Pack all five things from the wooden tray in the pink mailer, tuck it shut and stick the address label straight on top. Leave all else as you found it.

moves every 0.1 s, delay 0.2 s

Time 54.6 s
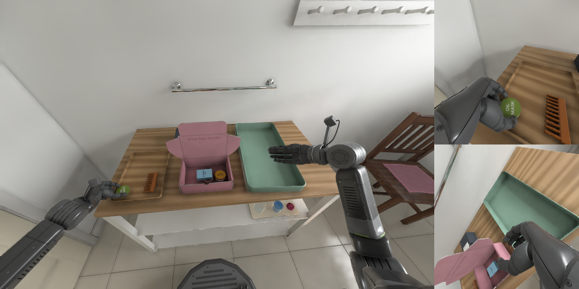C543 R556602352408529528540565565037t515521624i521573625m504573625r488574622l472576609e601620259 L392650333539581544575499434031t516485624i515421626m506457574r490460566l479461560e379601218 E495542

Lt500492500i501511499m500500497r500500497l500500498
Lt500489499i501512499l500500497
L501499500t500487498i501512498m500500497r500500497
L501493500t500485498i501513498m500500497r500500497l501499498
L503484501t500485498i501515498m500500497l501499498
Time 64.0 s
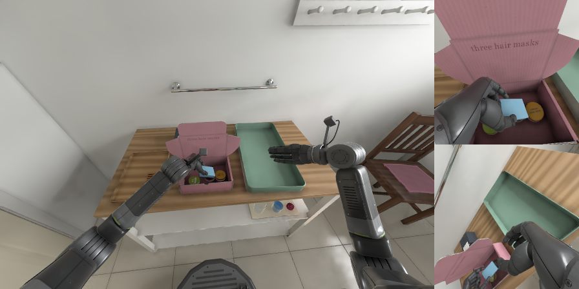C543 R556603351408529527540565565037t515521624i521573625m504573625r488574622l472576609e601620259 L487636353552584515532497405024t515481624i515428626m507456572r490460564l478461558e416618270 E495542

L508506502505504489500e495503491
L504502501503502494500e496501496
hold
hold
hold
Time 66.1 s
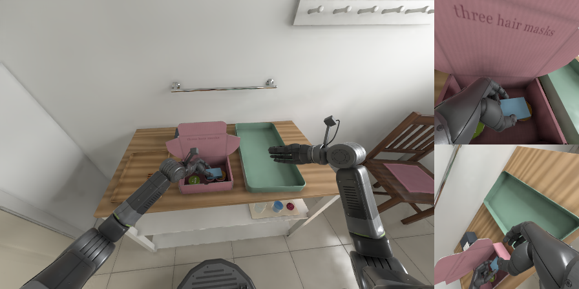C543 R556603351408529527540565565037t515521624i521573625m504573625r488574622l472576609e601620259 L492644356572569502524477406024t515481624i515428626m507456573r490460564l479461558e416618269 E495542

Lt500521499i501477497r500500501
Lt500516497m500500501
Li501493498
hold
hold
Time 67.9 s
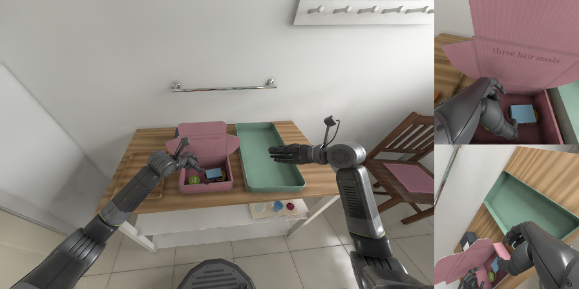C543 R556603351408529527540565565037t515521624i521573625m504573625r488574622l472576609e601620259 L481631354568573511539477411041t515491618i515415619m507457574r490460566l479461559e409616268 E495542

L451501490496478508500t500499498i500500499m499500500r499500500l500500501
L454501491496478508500
L457504491496478508500m500500501r500500501e493498495
L461506492496478508500
L464509493496478508500
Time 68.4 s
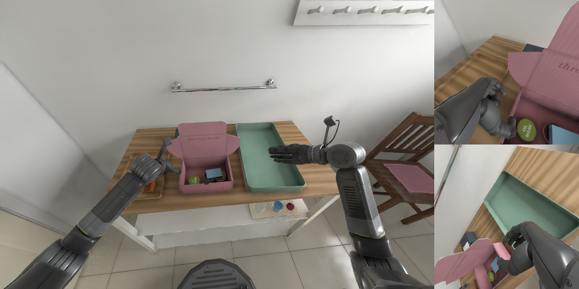C543 R556603351408529527540565565037t515521624i521573625m504573625r488574622l472576609e601620259 L452632350547583531577480439035t515488614i515418615m506457574r490460566l479461560e403615262 E495542

L466511493496478508500
L469513493496478508500
L471514493496478507500
L473516494496478507500e508502506
L474519496496479508500e508502506
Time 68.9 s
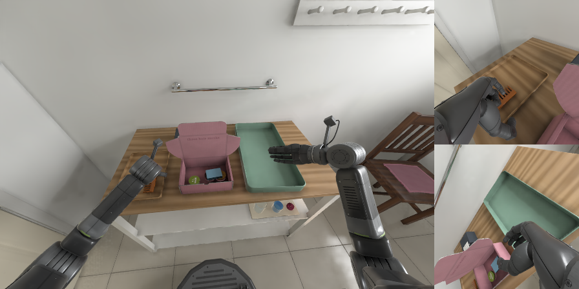C543 R556603351408529527540565565037t515521624i521573625m504573625r488574622l472576609e601620259 L432637346520590538596489476037t515489613i515417615m506456574r490460566l479461560e403616261 E495542

L478522499497482507500e510503506
L487521501498489504500
L494517503
L499509502500499500500
hold
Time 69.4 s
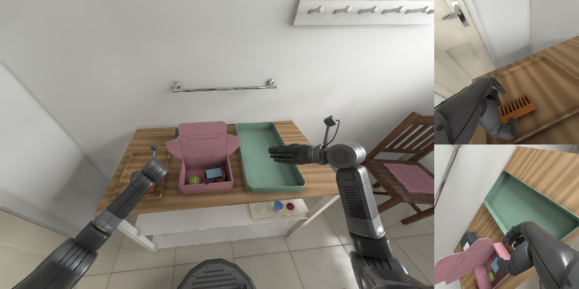C543 R556603351408529527540565565037t515521624i521573625m504573625r488574622l472576609e601620259 L420646344498593536600499508037t515489613i515417615m506456574r490460566l479461560e408618263 E495542

hold
L499499500
L499500500
L500505502
L500511503500499500500
L501514503
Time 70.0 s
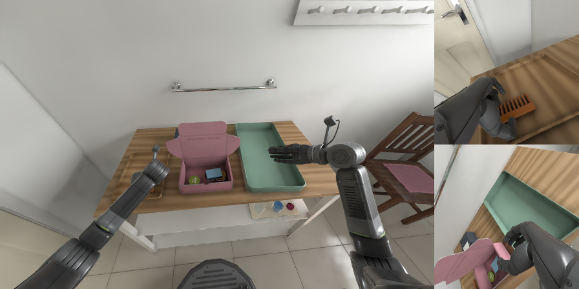C543 R556603351408529527540565565037t515521624i521573625m504573625r488574622l472576609e601620259 L419650345497593536599500510037t515489613i515417615m506456574r490460566l479461560e408618263 E495542

L501513503500499500500
L501507502
hold
hold
L499500500t500498496i500503496
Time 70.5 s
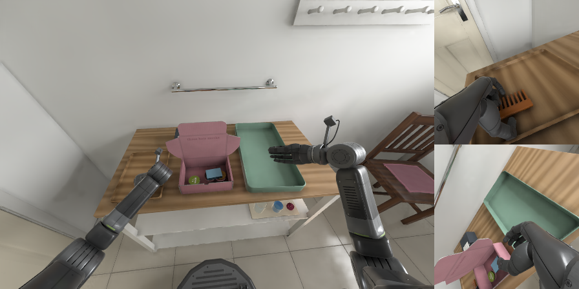C543 R556603351408529527540565565037t515521624i521573625m504573625r488574622l472576609e601620259 L420656347496593535599500512037t515489613i515417615m506456574r490460566l479461560e411619263 E495542

L499502500t501492493i501508493
L499503501t500494498i500503499
L499503501t500498500i500502500m500500499r500500499l500500498
Lt500497499i500503498m500500497r500500497
L500499500l501500497
L500494500m500500497r500500497
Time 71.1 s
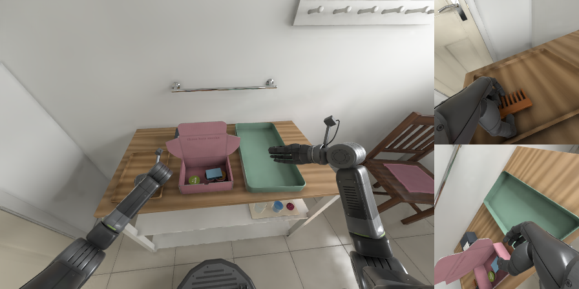C543 R556603351408529527540565565037t515521624i521573625m504573625r488574622l472576609e601620259 L419657347496593536599500512029t516483610i516422611m506456574r490460566l479461559e411619263 E495542

L500487500t501496498i501504498m500500497r500500497l501499497
L501482500500501500500m500500497r500500497
L503479499500503500500t501495498i501505498m500500497r500500497l500500498e493494504
L507479500500507500500m500500497r500500497l500500498
L512480500500512500500t500495499m500500497l500500498
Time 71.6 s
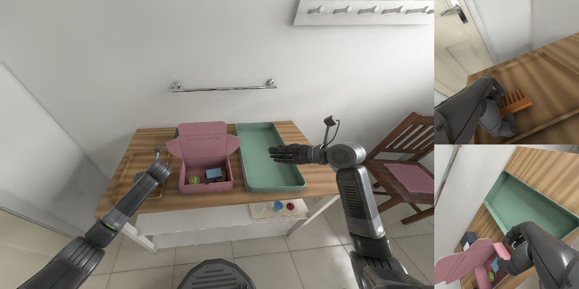C543 R556603351408529527540565565037t515521624i521573625m504573625r488574622l472576609e601620259 L420652347496593535599500510026t516482607i516424608m506456569r490460561l479460555e411619264 E495542

L518480501500517500500m500500497r500499497l500499498
L523478501500521500500
L526478501500524500500m500499498l500499498
L527479501500525500500m500499498r499499499e489491502
L529481502500524499500e491491504
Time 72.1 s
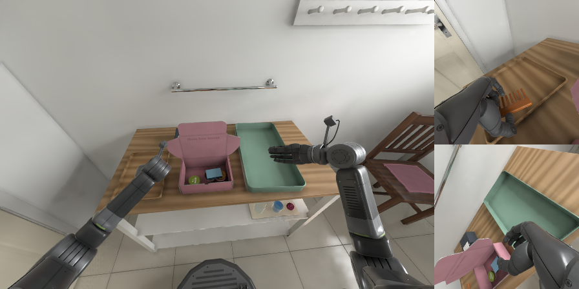C543 R556603351408529527540565565037t515521624i521573625m504573625r488574622l472576609e601620259 L430641348506593535598500482026t516481607i516424608m506456564r491459557l479459552e407616265 E495542

L531483503500524499500
L534486504500524500500r500498499
L537489504500524500500
L543492505500524499500
L545495505501523499500e508497513
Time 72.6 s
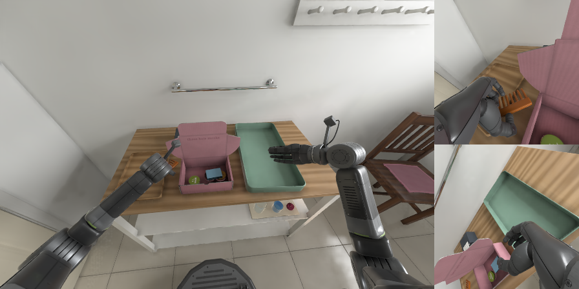C543 R556603351408529527540565565037t515521624i521573625m504573625r488574622l472576609e601620259 L445633349519594529583500445027t516481607i516424608m506455563r490458556l478459551e403612267 E495542

L548497506501523499500e511496515
L549498506500524500500
L550498506500524500500
L551499506500524499500
L549499506500523499500
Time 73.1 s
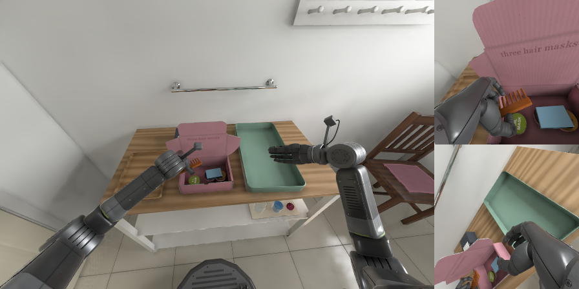C543 R556603351408529527540565565037t515521624i521573625m504573625r488574622l472576609e601620259 L473631352531594517548500412027t516481607i516424608m506455563r490457556l478459551e409610275 E495542

L545499506500521499500e518493518
L534499504500516500500e513493514
L521499503501510500500
L509499501501505499500
hold
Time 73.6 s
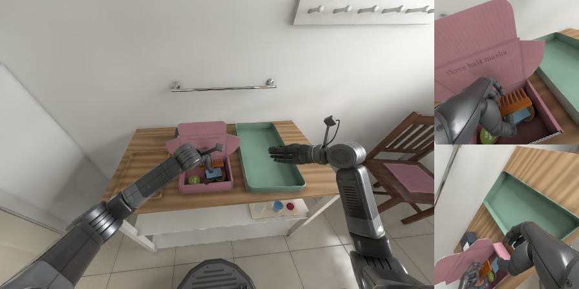C543 R556603351408529527540565565037t515521624i521573625m504573625r488574622l472576609e601620259 L496630355535594504513500401027t516481607i516424608m506455563r490457556l478459551e419608283 E495542

L499499499
hold
L499500500
L499505500
L499512499
L499522499
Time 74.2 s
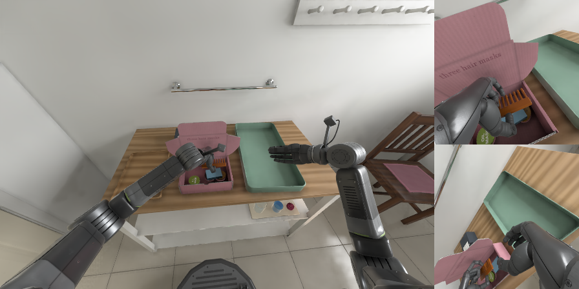C543 R556603351408529527540565565037t515521624i521573625m504573625r488574622l472576609e601620259 L497631355536593504510500401027t516481607i516424608m506455563r490457556l478459551e420608284 E495542

L499528499
L499525499
L499518500
L499513500
L499510499
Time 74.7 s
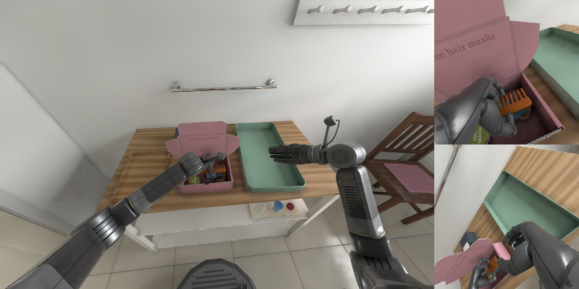C543 R556603351408529527540565565037t515521624i521573625m504573625r488574622l472576609e601620259 L497642355536593504510500401027t516481607i516424608m506455563r490457556l478459551e421612280 E495542

L499505499
hold
hold
hold
R492494502503498496500 Lt500498499i500503499
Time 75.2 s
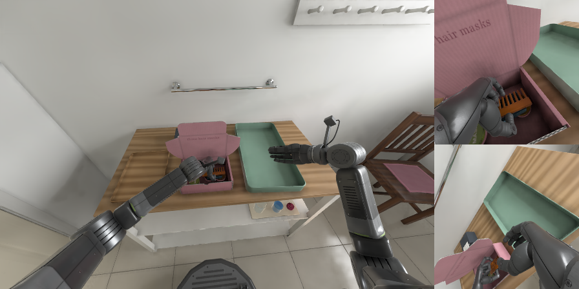C543 R556603351408529527540565565037t515521624i521573625m504573625r488574622l472576609e601620259 L497647355536593504510500401027t516481607i516424608m506455563r490457556l478459551e421613279 E495542

R484488505506495492500 Lt501500500i500501500
R475480508510492488500 L499497499t499501500i500499500
R468475511512489484500 L498496500t499502501i500498500
R464473512513488482500 L498496500t499503501i500497500
R463473513514488482500 L498495499t499505505i499495505m500501503r500501502l500501501
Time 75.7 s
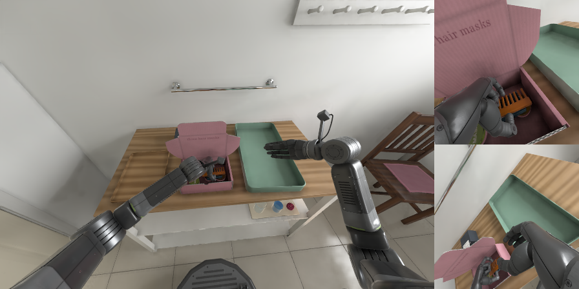C543 R550599353410536524541555573037t515521624i521573625m504573625r488574622l472576609e601618265 L497646355536593504510500401027t516482607i516424608m506455563r490457556l478459551e421613279 E495542

R463474512514488482500 L498490499t500506507i499494508m500501506r500504503l501503503e497495504
R463476511514488482500 L498484499t500505506i499495507r500501505l500502505e496492506
R461477512514488482500 L495472499m500500506r500501504
R460479512514488483500 L488464497500500498500t500502502m500500506r500499505l500500502
R459481512514488483500 L470469494500500495500r500501505l500499503
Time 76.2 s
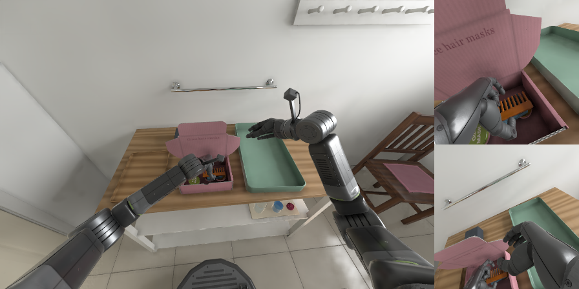C543 R532586360422560517536521591037t515521624i521573625m504573625r488574622l472576609e597608285 L497642355536593504510500401038t515489614i515416615m506456568r490460559l479461554e420611280 E495542

R458484512514488483500 L453483491500500492500
R456486512514488482500 L443493489501500490500m500500501r500500502
R456488512514488482500 L443496489501501489500r500500501l501500501e449491463
R457490512514489483500 L447497490501501490500e454487465
R459492512513489484500 L454497491501500492500e463487468
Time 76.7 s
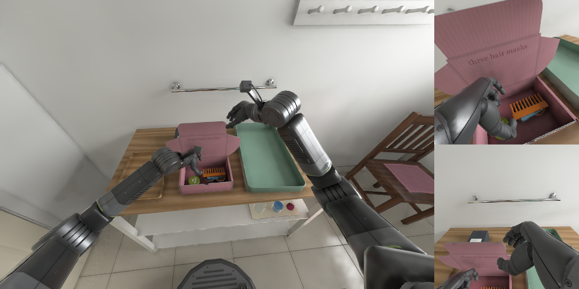C543 R511579367441578519515488598037t515521624i521573625m504573625r488574622l472576609e585597301 L480631352545589505511500401040t515491616i515416616m506457574r490460565l478460558e404608273 E495542

R467494510511491487500 L467498493501500494500l500501501e476490477
R478495506508494491500 L480498496500500496500e485492486
R490497502504497495500 L492499498
hold
hold
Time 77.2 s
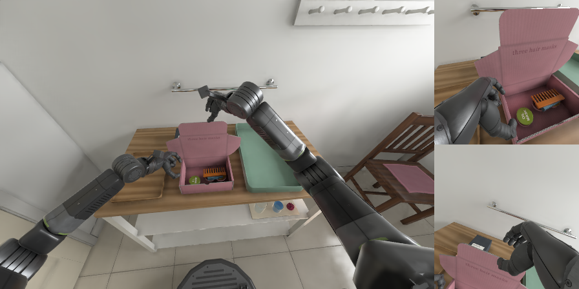C543 R493575373458587527493467594037t515521624i521573625m504573625r488574622l472576609e573588310 L460630348556582506510500401040t515491616i515416616m506457574r490460566l479461559e387602258 E495542

R502499499500500501500
hold
hold
R502499499 L502499499
hold
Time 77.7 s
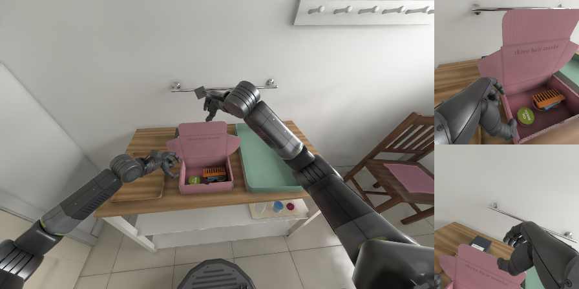C543 R491575374460587528490466593037t515521624i521573625m504573625r488574622l472576609e572588311 L458629348557582506510500401040t515491616i515416616m506457574r490460566l478461559e387602258 E495542

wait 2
Li500499501
Lt501504504i500494505
Lt503511507i500487508
Lt499518507i500484506
Lt497515504i500487503
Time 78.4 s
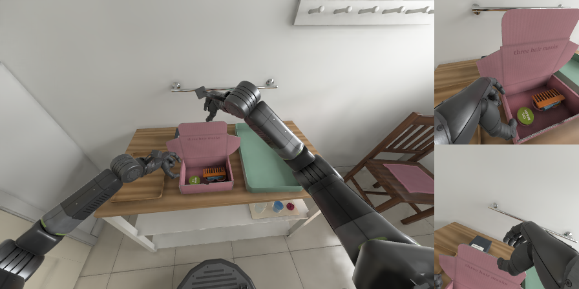C543 R492575374460587528490466593037t515521624i521573625m504573625r488574622l472576609e573588311 L459629348557582506510500401042t515492617i515413618m506457574r490460566l478461559e387602258 E495542

Lt501509501i501493500
Lt500504499
hold
hold
R501506499t500504500i500495500m500495500r500495500l500495500 L501500499t499491501i499505501
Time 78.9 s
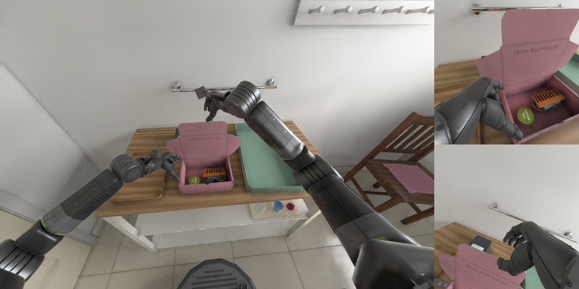C543 R492575374460587528490466593037t515521624i521573625m504573625r488574622l472576609e573588311 L459629348557582506510500401070t516511623i515395624m506457574r490460566l478461559e387602258 E495542

R501513498 L501502500t500485501i500511501
R501519498i500495500m500495500r500495500 L501503500t500491501i500512501
R501520499t500503500i500495500m500495500r500495500l500495500 L501502500t500494500i500506500
R501519499t500503500i500495500m500495500r500495500l500495500 L500502500t500497500i500502500
R500515498i500495500m500495500r500495500l500495500 L500503500t500491501i500506501m500500499r500500499l501500499
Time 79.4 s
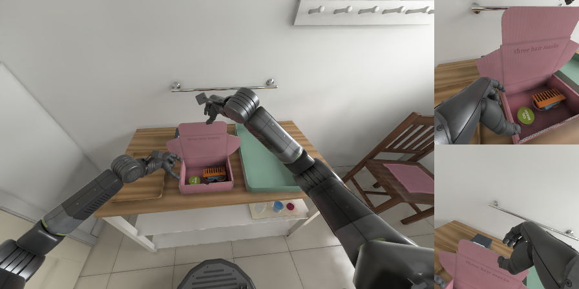C543 R492580373460587528490466593029t515524624i521568625m504569625r488569622l472571609e573591309 L459630348557582505510500401054t515500624i515405625m506457574r490460566l478461559e387602258 E495542

R500508498t500503500i500495500m500495500r500495500l500494500 L500503500t500498500i500503500m500500501r499500500l501500500
R501503499t500503500i500495500m500495500r500495500l500494500 L500502500r500500501
Rt500503500i500495500m500495500r500495500l500494500 L500502500m500500501r500500501l500500501
R501499499t500504500i500495500m500495500r500494500l500494500 L501502500
Rt500504500i500495500m500495500r500494500l501494500 L501502500t500501500
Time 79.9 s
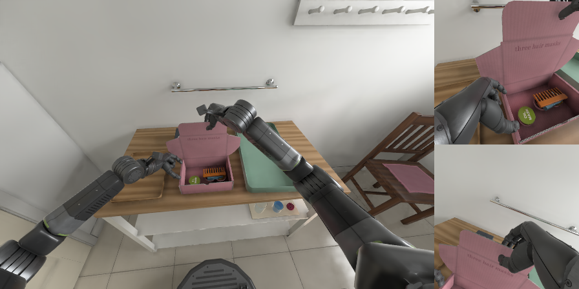C543 R492587373460587528491466593019t515528624i521562625m504562625r488562622l472564609e574595307 L459632349557582506510500401046t515494625i515411626m506457574r490460566l479461559e387603258 E495542

Rt500504500i500495500m500495500r500494500l501494500 L501503500
Rt500504500i500494500m500495500r500495500 L500504500
Rt499504500m500496500l500497500 L500504500
Rt499504500m500497500 L501503499
L501503499
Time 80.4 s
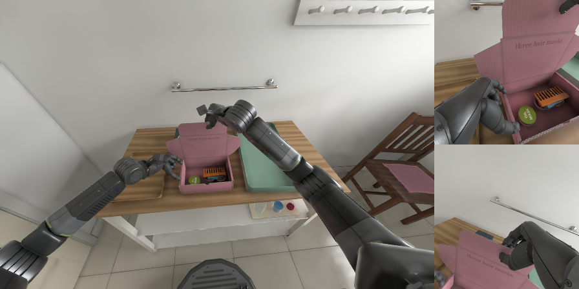C543 R492587373460587528490466593005t516534624i521554626m504553625r488553622l473554610e574595307 L458634349557582505510500401049t515497624i515410625m506457575r490460566l479461560e388603258 E495542

R501499496504500501500t501512496i499491496m500497498r500496500l500496500
R501500494509500501500t503524490i498484493m500494496
R502501491514500501500t505533483i498479490m501491495
R502501490516500502500r501494497l501497499 Lt499499500
R503502490517500502500i502478490e512517483
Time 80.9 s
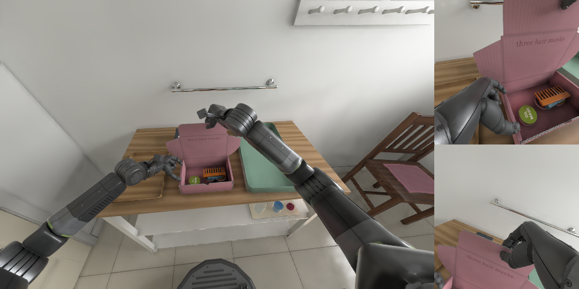C543 R492587372459585533491460591000t515537624i519551625m504550625r487549622l472550610e576597305 L458636349557582506510500401049t516497624i515410625m506457575r490460566l479461560e388604258 E495542

R502502490518500502500t504531485r501494497e510518482
R501503491518501502500r501495498e507520480 Li499499500
R501504492518501502500t503531484
R501505493518500502500
R501506494518500502500 Lt498499500
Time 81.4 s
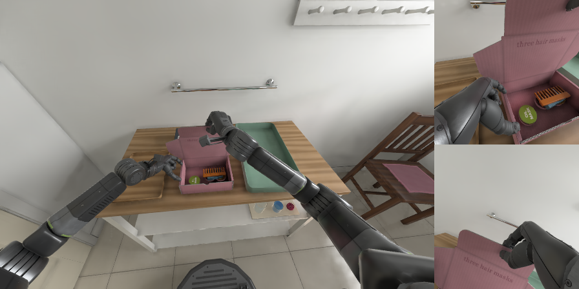C543 R492588369457570557492434575000t516538624i520551626m505549625r487547622l472549610e581606296 L458636350557582505510500401049t516497624i515410625m506457575r490460566l479461560e388604258 E495542

R501509495518501502500
R501513495518501502500
R501516496518501503500
R501519498517501503500e480530461 Li500501500
R500521500514501502500e476527463
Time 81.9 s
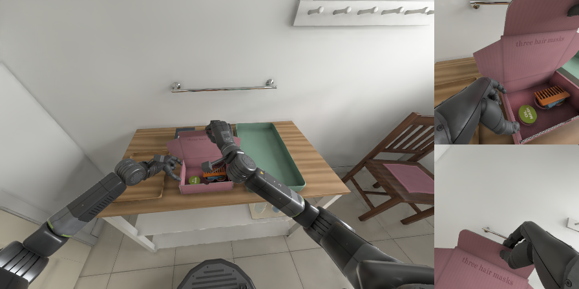C543 R492590366454547576494414550000t516538623i520551626m505549625r487547622l472549610e581618283 L458636350557582506510500401048t515496624i515409625m506457575r490460566l479461560e388604258 E495542

R500520501511501501500t503531485i499481491r502494497 Lt498500500
R500515502 Lt498501500
Li500501501
R501501504496500501500
R501497503491500501500e503496507
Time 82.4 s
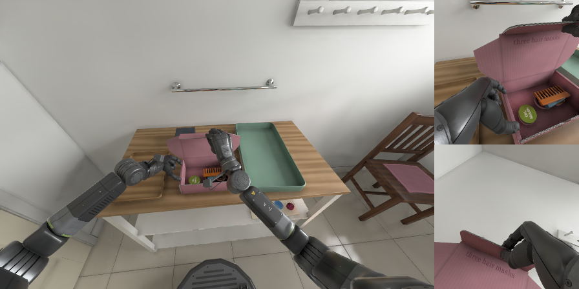C543 R493596365454527585496404528000t515538624i520549625m505550625r487549623l472549610e572629268 L458636350557582506510500401048t515496624i515409625m506457575r490460566l479461560e388604258 E495542

R500493503487501500500 Lt499499500i500499500
R500492503484501500500 Lt500494500i500503500m500500499r500500499l500500499
R500491504483500499500 Lt500489500i500509500m500500497r500500497l501500497
R500490503483500499500 Lt501485500i501513500
R500491502486500499500 L501497500t500491500i501510500m500500497r500500497l501499497
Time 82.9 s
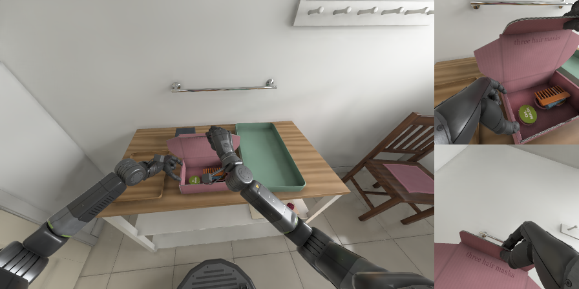C543 R493594365455540580496410543000t515537624i520549625m505549625r488549623l472549609e576625275 L458636350557582506510500401048t515496624i515410626m506457575r490460566l479461560e388604258 E495542

R500493501490500499500 L501493499t499500500i500503500m500500497r500500497l501500497
R500495500494500500500 Lt499506500i499496499m500500503r500500502l500500502
Rt503532484m499493497r501493496 L500496500t499512500i499490499r500500502l500500502
Lt500510500i500490500r500500502l500500502
Li500493500r500500502l500500502
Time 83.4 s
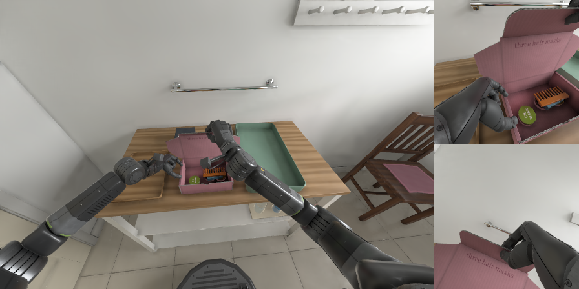C543 R492591365456557569493421561000t516537624i520549625m505549625r488548622l472549609e580616286 L459634349557582506510500401034t515487625i515419626m506457571r490460562l479461556e388603258 E495542

Ri499482491m501495497
R501499499500500500500
Rt502522491i499488495m501497498r501495498 L499497499t500497500i500503500
Rt500505499i500497499m500499500r500499500l500499500 L495491499t500491500i500509500
R501498500499501501500t500499500i501500500m499500500r500501500l500501500 L490483500499500498500t500489500i500511500
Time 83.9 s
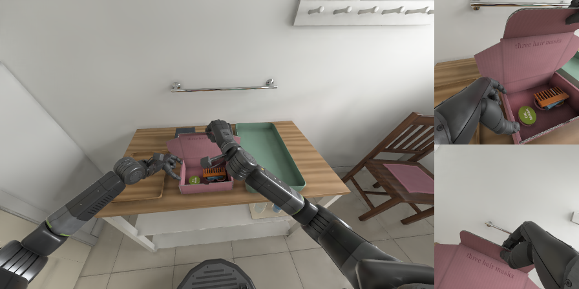C543 R492591365456558569493421561000t515537624i520549625m503549625r487548622l472549609e580616286 L458634350557582506510500401049t515497625i515410626m506457575r490460566l479461559e388603258 E495542

R502493500497501501500t500498500i501501500m499501500r500501500l499502500 L483477503496499493500t500490500i500511500
R504487497495500501500i500502500m499502500r500503500l500502500 L478474506493498489500t500490500i500512500
R509479491495500500500t500499500i500502500m500503500r500503500l500503500 L478477509491497485500t500491500i500512500
R517475487494500502500t500495500i500509500m500509500r500509499l501506500 L481481510490496483500t500491500i500513500
R530479488488498507500t500494500i500509500m501509500r501507499l500510500 L483483511490496482500t500490500i500511500
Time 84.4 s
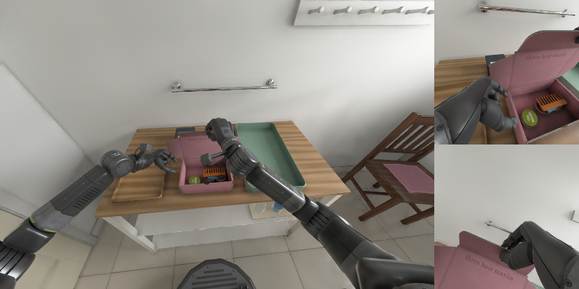C543 R493588365455560566493424565002t515534624i520552626m503551625r487550622l471551610e581614288 L452625351564577502512493401029t515484625i515424626m506457575r490460566l479461559e384598258 E495542

R540488492481497512500t500497500i501507500r501508499l500508500e537481498 L483484511490497482500t500489500i500506500
R544497496476497514500t500501500l500506500 L484484510490497483500t500495499i501506499m500500499
R542503499476497515500t500503500r500503500l500504500 L485484510490496483500t500500499i500502500m499500500
R540506501476496515500t500503500 L484485510490496483500t500499500m499500500
R539508503475496515500 L484487510491497483500t501489498i502509497m500500499r500499498l500500499
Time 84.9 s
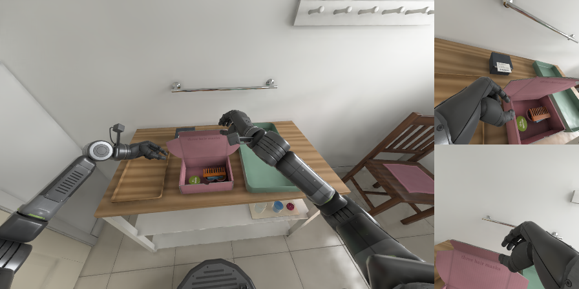C543 R506581360446567551499440580016t515530624i521560626m503560625r488559621l472560610e595606288 L443616356584554496512473404008t515470625i515438626m506457575r490460566l479461559e384596260 E495542

R535510504476496515500 L487488508492497486500t500501501i500499500r500500499
R532514506476496515500 L490491506494498490500t500499500m501500500r499500500l500500501
R528519509475497515500 L495494502497499495500m500500501r500500501l500500501
R524522512475497515500
R519527514476496516500
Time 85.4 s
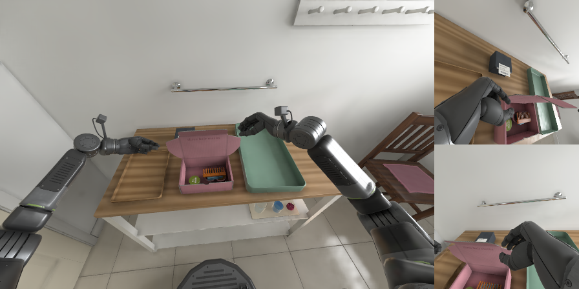C543 R527586361424564512504485599013t515533624i521561626m504561625r487561621l472564610e611598281 L435608361596526494507454411004t515468624i516441625m506457573r490460565l479461559e386596264 E495542

R515530516477496515500 L500500499500500500500
R513533517476497515500
R511531516477497514500
R508524512483497510500
R505515508489498506500
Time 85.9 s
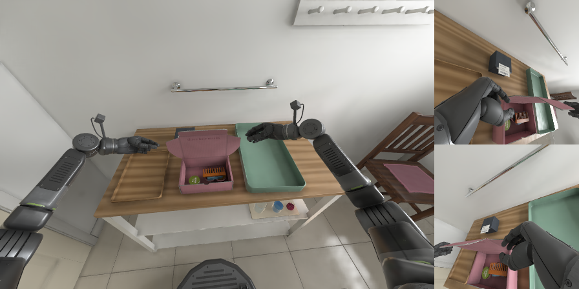C543 R536601368409538483495530595013t515533624i521561626m504561625r487561621l472564610e608600283 L434608361597525494507453412004t515467624i516439626m506456574r490460566l478461560e386596264 E495542

R503507503495500503500
hold
hold
hold
Li503493500m500504502r500503503l501501503
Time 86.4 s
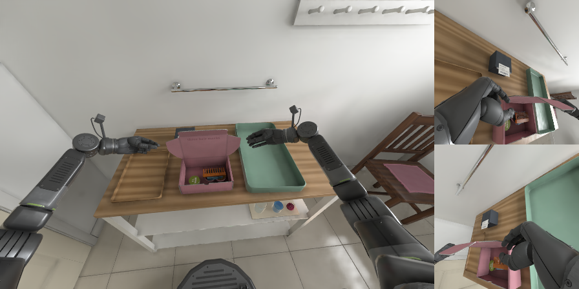C543 R539608372406524475488547588013t515533624i521561626m504561625r487561621l472564610e603601286 L435608361597525494507453412004t515467624i516439626m506456574r490460566l478461560e386596264 E495542

Li503492500m500499506r499499508l501499506
Li504485502m499497508l499499507
Li502485502m499497508r498498508l498499507
Li502485501m499496508r499497508l498498507
Li501485499m500495508r499497508l499497507
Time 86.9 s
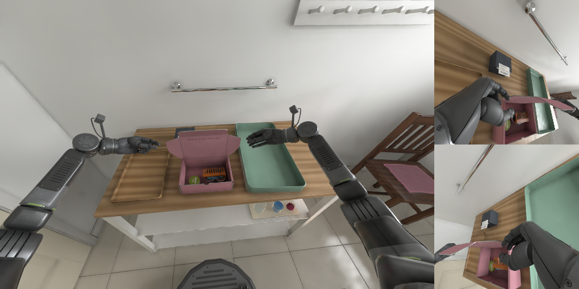C543 R539608372406524475489546588013t515533624i521561626m504561625r487561621l472564610e603601286 L435608361597525494507453412009t515467624i519430626m506456580r490460573l479461565e386596264 E495542

Li501486499m500495508r500496508l499497507
Lm500494508r500495508l500496507
Li500494499m500494508r500495508l500495506
Li500495499m500493508r500494508l500495506
Li500496500m500492507r500493507l499494506
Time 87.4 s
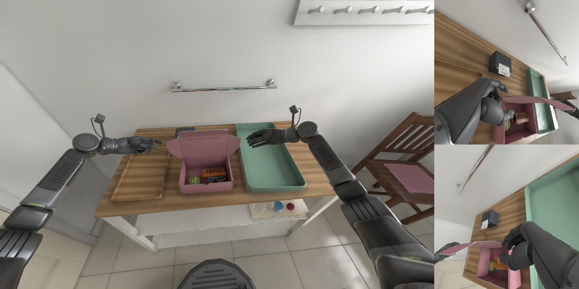C543 R539608372406524475489546588013t515533624i521561626m504561625r487561621l472564610e603601286 L435608361597525494507453412024t515467624i521407627m505450593r489455585l477457576e386596264 E495542

Li500498500m500492507r500493507l499494506
Ri500507499m500508500r500508500l500509500 Li500498500m500491506r500492507l500493505
Ri499507500m501508500r501510501l500513500 Li500495499m500490506r499492506l500493505
Ri499515502m501512502r501514503l501513500 Li500496499m500490505r499491506l500492505
Ri499515502m501515503r501514502l502513499 Li500495498m500489505r499490505l499492504
